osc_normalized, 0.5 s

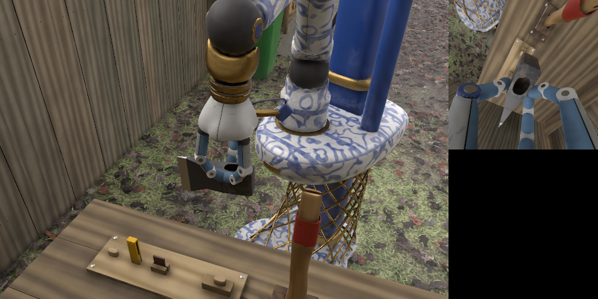R 530 191 1052, 2 -6 -100, 88 47 -1, 20, tips 0 -29 145, 9 11 140, -1 11 141. Base. Camera 854 565 1441, -54 -62 -57, -75 66 -1

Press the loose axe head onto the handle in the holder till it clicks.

[-0.140, 0.409, 0.443, -0.028, -0.011, -0.002, 0.70, 0.000, 0.000, 0.000, 0.000, 0.000, 0.000, 0.000, 0.000, 0.000, 0.000, 0.000, 0.000]
